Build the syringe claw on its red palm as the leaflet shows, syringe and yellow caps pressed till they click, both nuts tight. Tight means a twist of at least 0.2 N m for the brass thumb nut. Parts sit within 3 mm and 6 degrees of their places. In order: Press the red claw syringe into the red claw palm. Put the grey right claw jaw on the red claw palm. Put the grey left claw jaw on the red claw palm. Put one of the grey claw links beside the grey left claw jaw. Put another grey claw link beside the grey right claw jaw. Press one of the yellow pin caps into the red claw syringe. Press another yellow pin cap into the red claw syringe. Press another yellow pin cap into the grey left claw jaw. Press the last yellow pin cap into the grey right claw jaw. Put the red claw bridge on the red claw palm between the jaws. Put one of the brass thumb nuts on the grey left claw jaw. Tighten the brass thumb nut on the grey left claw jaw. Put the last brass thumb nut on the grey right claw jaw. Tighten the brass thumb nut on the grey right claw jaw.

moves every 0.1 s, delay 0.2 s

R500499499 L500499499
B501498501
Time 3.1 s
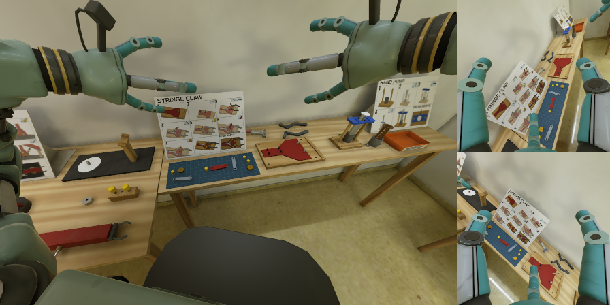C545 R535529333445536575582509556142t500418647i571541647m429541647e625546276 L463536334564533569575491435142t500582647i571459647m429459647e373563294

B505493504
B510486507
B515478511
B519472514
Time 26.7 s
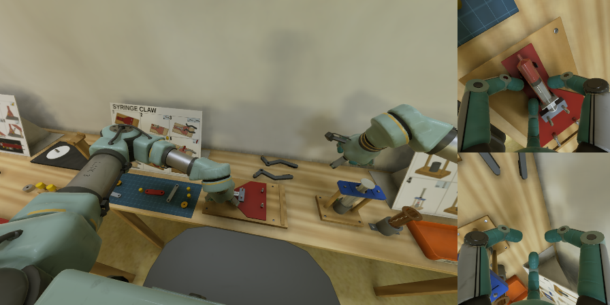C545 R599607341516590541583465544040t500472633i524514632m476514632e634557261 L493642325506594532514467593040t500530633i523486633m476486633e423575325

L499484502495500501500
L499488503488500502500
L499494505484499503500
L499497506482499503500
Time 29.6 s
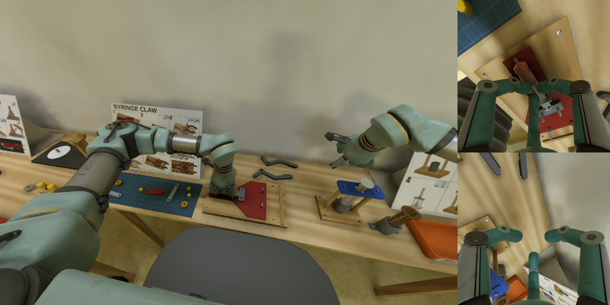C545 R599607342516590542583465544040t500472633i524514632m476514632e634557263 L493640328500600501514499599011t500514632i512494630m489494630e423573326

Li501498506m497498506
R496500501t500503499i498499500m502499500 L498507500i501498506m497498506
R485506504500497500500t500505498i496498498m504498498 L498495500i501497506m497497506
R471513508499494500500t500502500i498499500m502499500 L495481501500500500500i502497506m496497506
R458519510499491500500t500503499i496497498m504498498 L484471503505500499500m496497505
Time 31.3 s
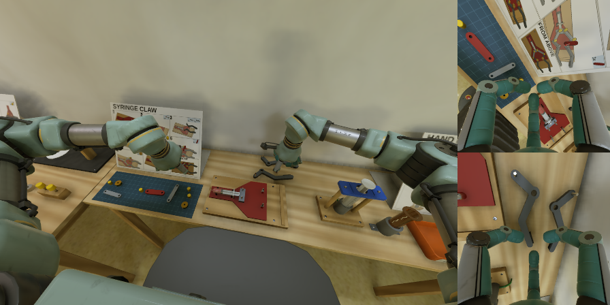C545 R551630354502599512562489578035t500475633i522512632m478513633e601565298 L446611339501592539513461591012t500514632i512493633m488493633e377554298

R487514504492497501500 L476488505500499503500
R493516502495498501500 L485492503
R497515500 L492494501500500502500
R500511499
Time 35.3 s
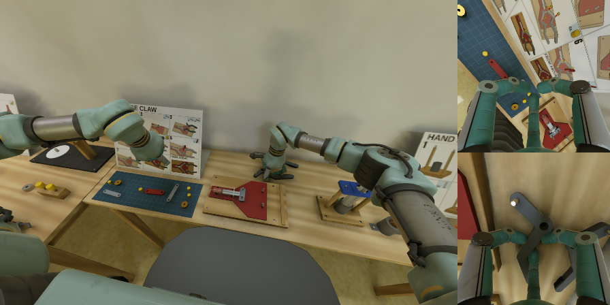C545 R545649356500600500558500582025t500480633i518510633m482510633e589575302 L435606342496592540514461591012t500514632i512493633m488493633e372551292

Ri496497500
Ri496497500m498501500
Rt500502499i499499499m503498499
Rt500505498i497498497m506497497
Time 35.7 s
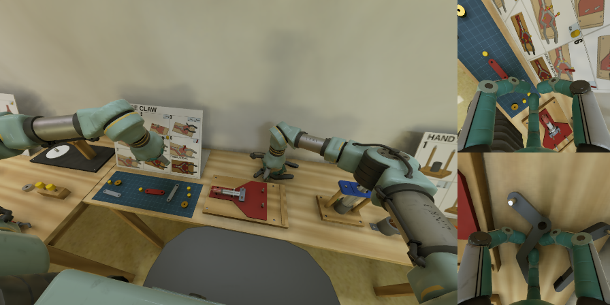C545 R545649356500600500558500582023t500477632i513508633m483510632e589575302 L435606342496592540514461591012t500514632i512493633m488493633e372551292

R501500498
R501500498m504498498
hold
Ri498497499m502497500
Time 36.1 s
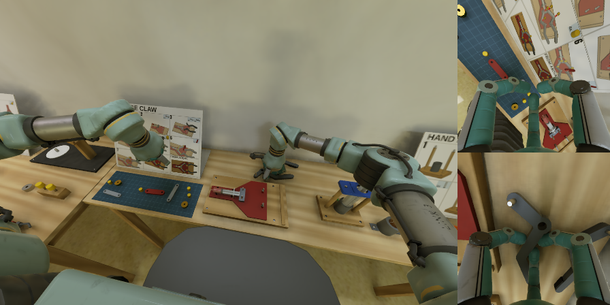C545 R545650355500600500558500582018t500479632i512508631m487509631e589575302 L435606342496592540514461591012t500514632i512493633m488493633e372551292

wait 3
R501488499
R500477497501500500500
R499468489508500501500
R498470479514500501500
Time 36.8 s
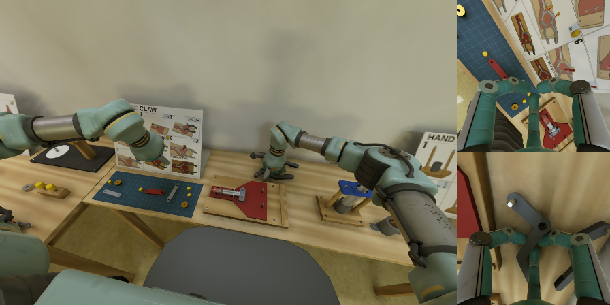C545 R545646355500600500558500582018t500479632i512508632m487508632e590573302 L435606342496592540514461591012t500514632i512493633m488493633e372551291

R498473473518500502500i499496498m501497498
R497476472520500502500
R496477468520500502500
R494479462519500502500
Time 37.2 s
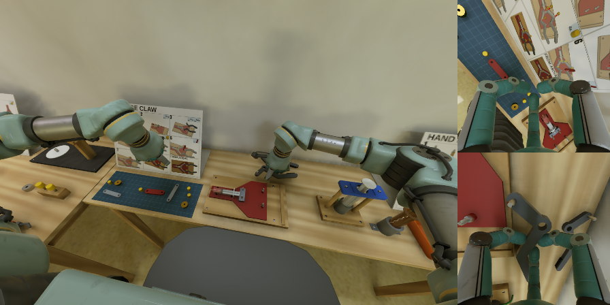C545 R544636348498598522558483580018t500479632i512508632m487508632e603569296 L435606342496592540514461591012t500514632i512493633m488493633e372551292

R493484453512500502500
R492489447505501502500e511502490
R492494448494501501500
R493497454486500500500i500496499m500497499
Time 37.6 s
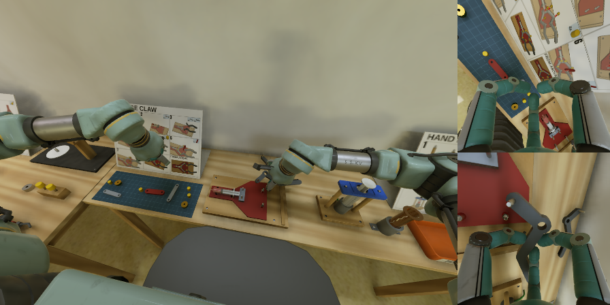C545 R541629332496592539559471575018t500478632i512508632m487508632e611568290 L435606342496592540514461591012t500514632i512493633m488493633e372551292

R495498464482500498500
R495498472482500498500
R496499479484500498500
R497499482485500499500
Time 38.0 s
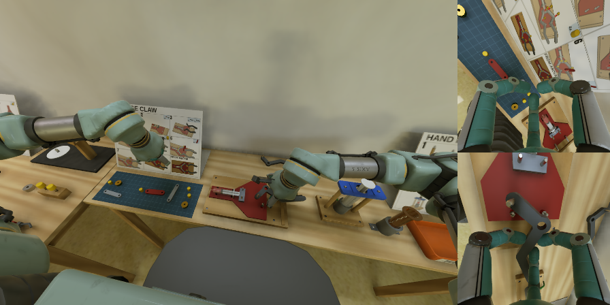C545 R539629317498598521559485579018t500478632i512507632m487508632e609567292 L435607342496592540514461591012t500514632i512493633m488493633e372551292

R498501484487500499500
R498504487490500499500
R499509491493500499500
R500512494
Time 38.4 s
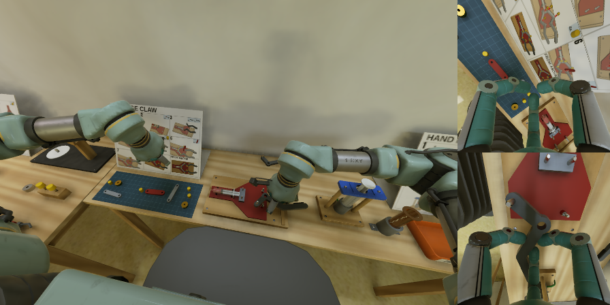C545 R538630310499600504559497581018t500478632i512507632m487508632e607567294 L435607342496592540514461591012t500514632i512493633m488493633e372551292

R501511496498500500500
R501508498499500500500
R501503499
hold
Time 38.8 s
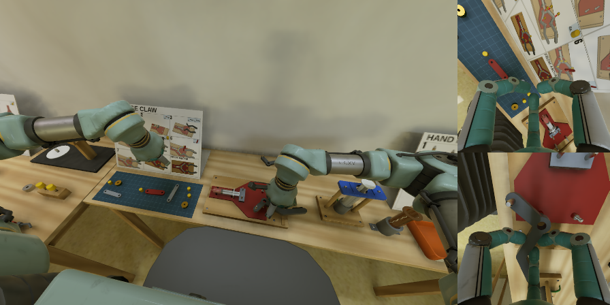C545 R538635309500600500559500581018t500478632i512507632m487508632e606570294 L435607342496592540514461591012t500514632i512493633m488493633e372551292

hold
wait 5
R500502500501502499500
R499506500501503499500
R499510500501502499500
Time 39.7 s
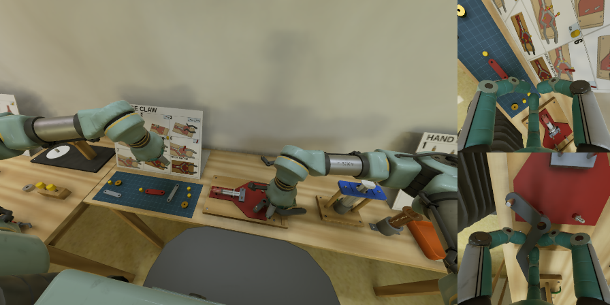C545 R538635309500600500560500580018t500478632i512507632m487508632e606570294 L435607342496592540514461591012t500514632i512493633m488493633e372551292

R500511499
R501511499
R501510499
R501507499
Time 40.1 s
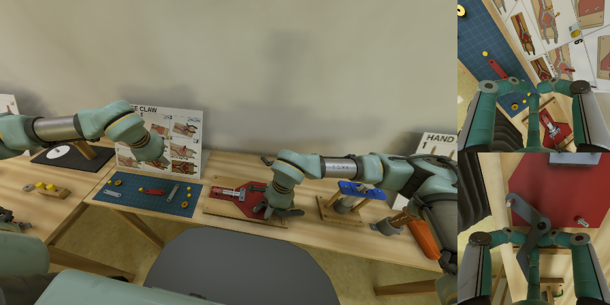C545 R537640309501600501561499579018t500478632i512507632m487508632e605573294 L435607342496592540514461591012t500514632i512493633m488493633e372551292

R500504499
R500502499
hold
hold
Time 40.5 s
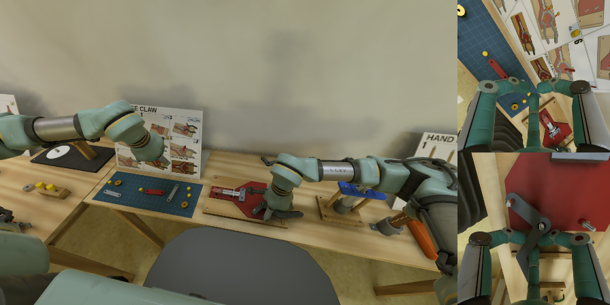C545 R537642309501600501561499579018t500478632i512507632m487508632e604574294 L435607342496592540514461591012t500514632i512493633m488493633e372551292

hold
R501501499t500509495i493493494m505493494
R501503499t500515491i486488487m514488487
R501504498t500520487i480485480m519485481
Rt500516491i486489487m514489488
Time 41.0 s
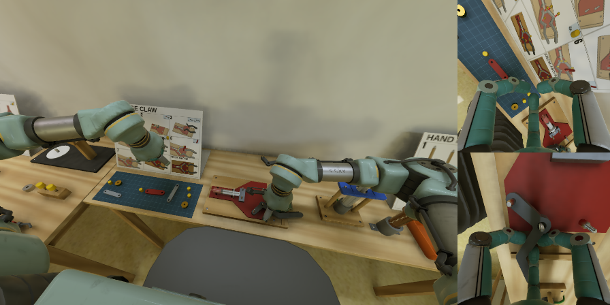C545 R537643309501600501561499579015t500479632i510507631m489507630e605575294 L435607342496592540514461591012t500514632i512493633m488493633e372551292

Rt500505497i499496498m500497498
R501499499t500499500i506501502m494501502
Rt500497500i507501502m493502502
Rt500496500i508502502m492502502
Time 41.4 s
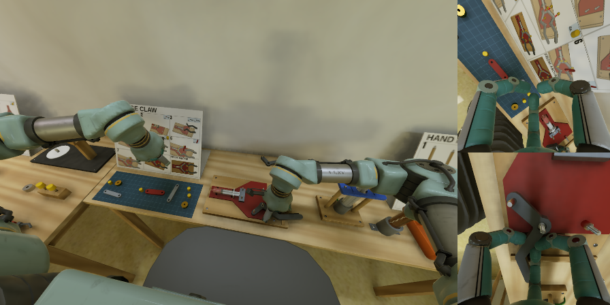C545 R537644309501600501561499579012t500478632i507507629m492508629e605575294 L435607342496592540514461591012t500514632i512493633m488493633e372551292

hold
Rt500499500i504502501m496501501
Rt500502500i505502501m496502501
Rt500503501m496502502
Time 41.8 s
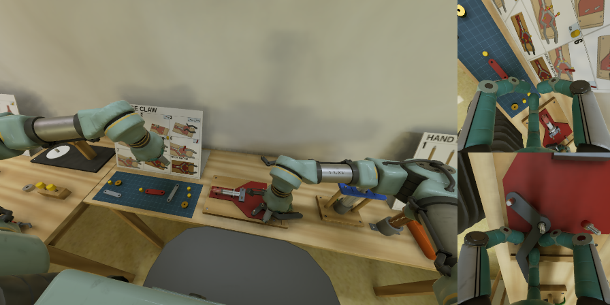C545 R537644309501600501561499579024t500474632i514509631m485509631e605575294 L435607342496592540514461591012t500514632i512493633m488493633e372551292

Ri504501501
R500497499
R500484499
R501469501501500500500t500497500i504502500m496502500e502484502
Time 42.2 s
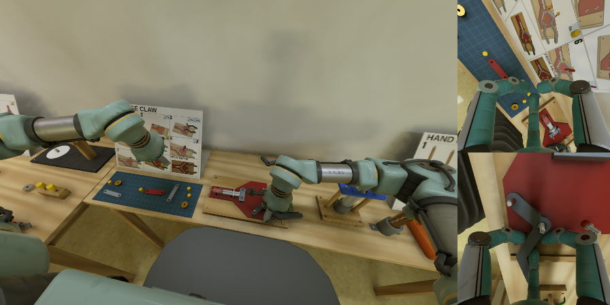C545 R537644309501600501561499579028t500477633i519511632m481511632e605575294 L435607342496592540514461591012t500514632i512493633m488493633e372551292

R507464512505497500500t500490501i511506503m489506503
R512470524510494500500t500487507i516509511m484509511
R517481536514491500500t500485510i513508510 L501499499
R520490542516490499500
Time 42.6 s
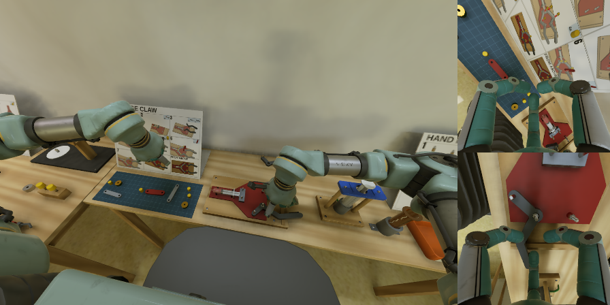C545 R539633314501600507558494581047t500469635i528516636m472516636e607568293 L435607342496592540514461591012t500514632i512493633m488493633e372551292

R523496547517489498500t500495504
R523498548516488498500t500496502
R523500549512488497500t500499500
R522502549507489496500t500500499
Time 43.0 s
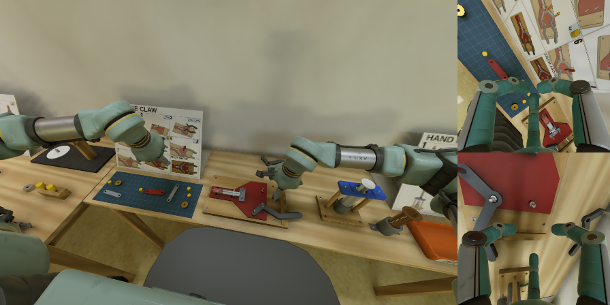C545 R547630332500596527546476585066t500459644i535520643m464521643e611564290 L435607342496592540514461591012t500514632i512493633m488493633e372551292

R521505548502489496500
R520508546498490496500e489504509
R519508542495491496500e483505513
R517508538494492496500
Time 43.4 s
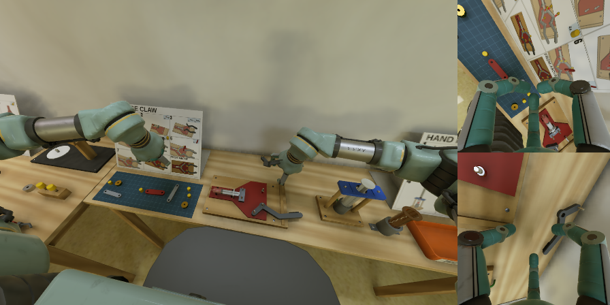C545 R555632351501595531532470590066t500459643i535521643m464521643e610564291 L435607342496592540514461591012t500514632i512493633m488493633e372551292

R515506533495493496500
R512507527496494497500
R510505521497495498500
R508503517497496498500
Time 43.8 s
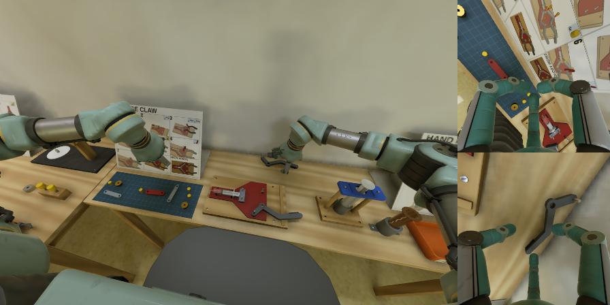C545 R560637364503597524522476595066t500459643i535521643m464521643e603565296 L435607342496592540514461591012t500514632i512493633m488493633e372551292

R506501511498497499500
R503500506499498499500
R502499502
hold
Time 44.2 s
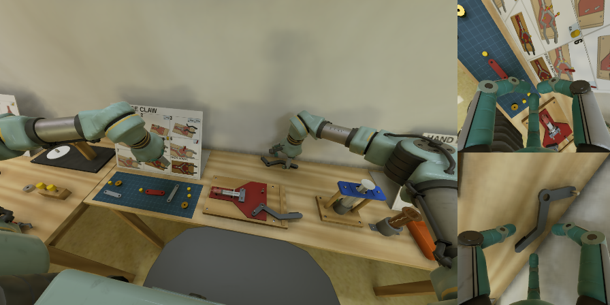C545 R563638370503598521517479596066t500459643i535521643m464521643e598565299 L435607342496592540514461591012t500514632i512493633m488493633e372551291

hold
hold
R503507502497500501500
R504516505494500502500
R504520505493500502500
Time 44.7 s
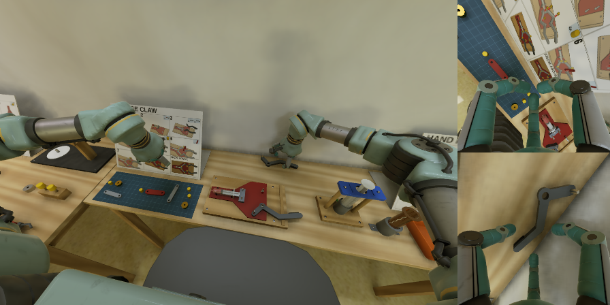C545 R563638370504598520517480597066t500459643i535521643m464521643e597566300 L435607342496592540514461591012t500514632i512493633m488493633e372551292

R502517503495500501500
R501511501497500500500
R500507498498500500500
R500502492
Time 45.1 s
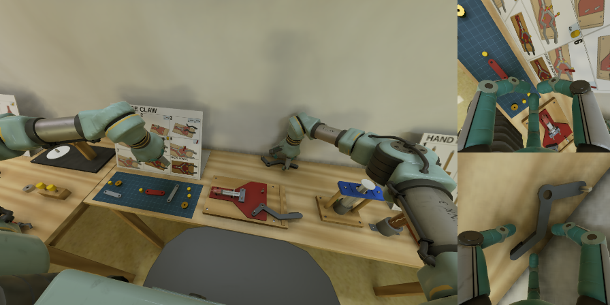C545 R564646372502599512517488598066t500459643i535521643m464521643e591570302 L435607342496592540514461591012t500514632i512493633m488493633e372551291

R499500485
R498499479
R497499476t500499501
R496499475
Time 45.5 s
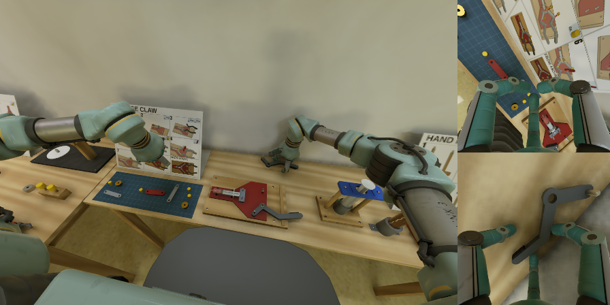C545 R563646368502599511517489598065t500460643i535521643m464521643e595570301 L435607342496592540514461591012t500514632i512493633m488493633e372551292

R496499477
R497500480t500498501
R498500484
R499500489
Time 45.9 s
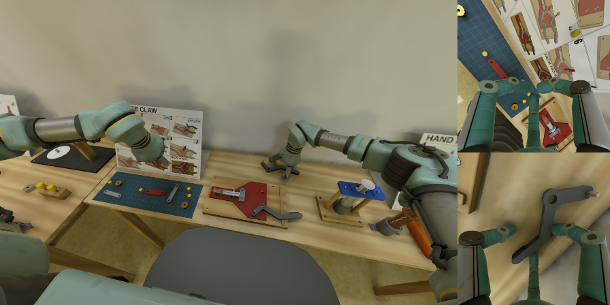C545 R562646360502599511517488598065t500460643i535521643m464521643e600569297 L435607342496592540514461591012t500514632i512493633m488493633e372551292

R500499493t500500498i496498495m504498495
R500492499499499500500t500506493i490494489m510494489
R500485504498499500500t500511490i490494491m510494490
R498483509496498501500t500511492i491494494m509495494
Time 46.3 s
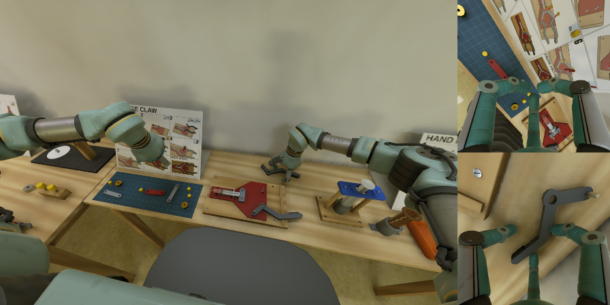C545 R561646357502599511517489598057t500462641i531518638m469518639e602568296 L435607342496592540514461591012t500514632i512493633m488493633e372551292

R497487511495497501500i498499498m502499498
R497492509495497501500i497498499m504498499
R498494505497497500500t500503499i498499500
Rt500495503i495497498m505497498
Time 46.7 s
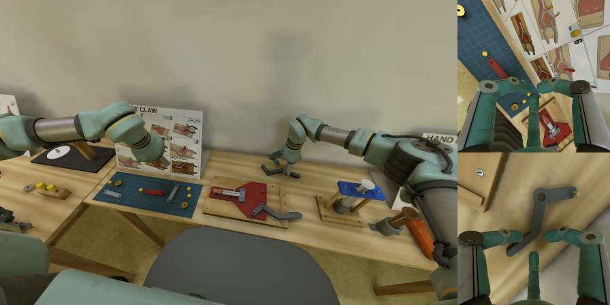C545 R560641361501600505513495599039t500473633i524514633m476514633e597565300 L435607342496592540514461591012t500514632i512493633m488493633e372551292

Rt500500501i499499500m501499500
Rt500502499
hold
hold
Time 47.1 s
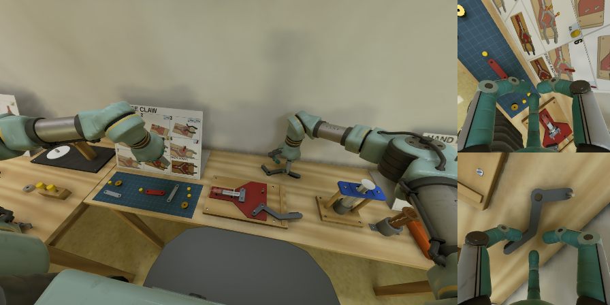C545 R560640361501600504512496599034t500472634i521512632m479512632e596565300 L435607342496592540514461591012t500514632i512493633m488493633e372551292

R502509500500499501500
R503518499
R503522499
R502519498500499500500
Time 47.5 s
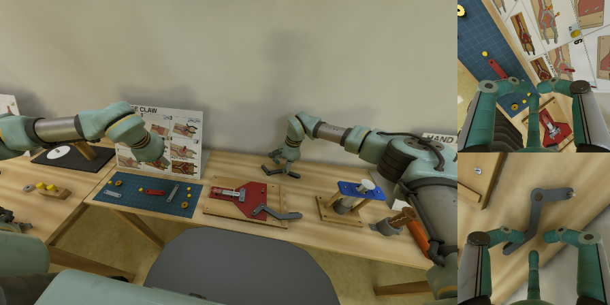C545 R560644362500600504511496599033t500475633i522512632m479512632e596567300 L435607342496592540514461591012t500514632i512493633m488493633e372551292

R501513499
R501508498
hold
hold
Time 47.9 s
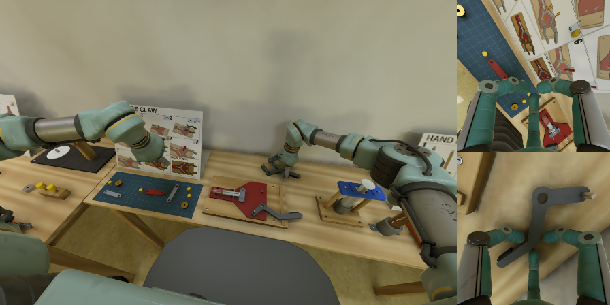C545 R561650361500600503510497599033t500475633i522512632m479512632e594570300 L435607342496592540514461591012t500514632i512493633m488493633e372551292

hold
Rt500505500i496498500m504498500
hold
Ri496498500m504498500
Rt500503500i496498500m504497500
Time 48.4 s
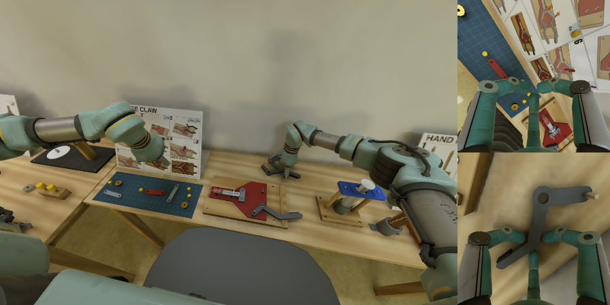C545 R561650361500600503510497599028t500478632i519511632m481511633e595571300 L435607342496592540514461591012t500514632i512493633m488493633e372551292

Rt500503500i496498500m504497500
Rt500503500i496498500m504497500
Rt500501500i498499500m504498500
R500500499t500500499i498499498m502499498
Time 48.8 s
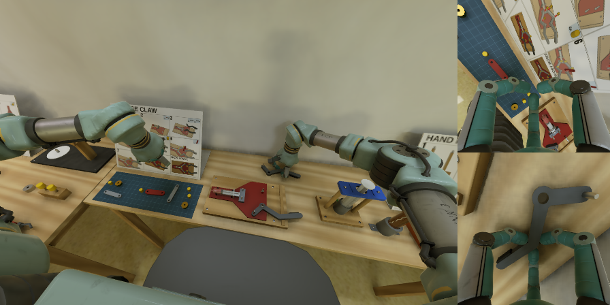C545 R561650361500600504510496599020t500481633i515509633m485508633e595571300 L435607342496592540514461591012t500514632i512493633m488493633e372551292

Rt500502498i496497497m504498497
R500501499
R501501498t500504499i496497498m504497498
R501502498
hold
